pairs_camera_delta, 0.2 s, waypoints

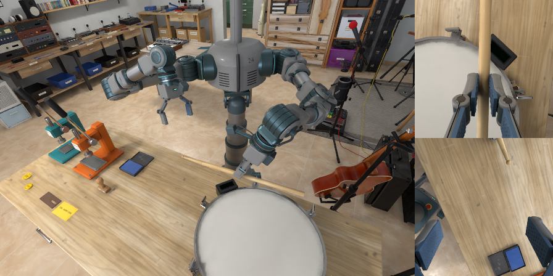R -106 -67 777, 18 92 35, -76 36 -55, 95. L 101 104 661, -35 66 67, 47 -50 73, 13. Base. Camera 770, -8 -77 -63

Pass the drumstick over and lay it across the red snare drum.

R: position x=-25 y=-2 z=+1 rotation rx=+0.2 ry=-0.1 rz=+0.3 grip=+1 | L: position x=+10 y=+22 z=-20 rotation rx=-0.1 ry=-7.6 rz=-6.6 grip=-13 | base forward=+0 left=+0 turn_left=+0.0
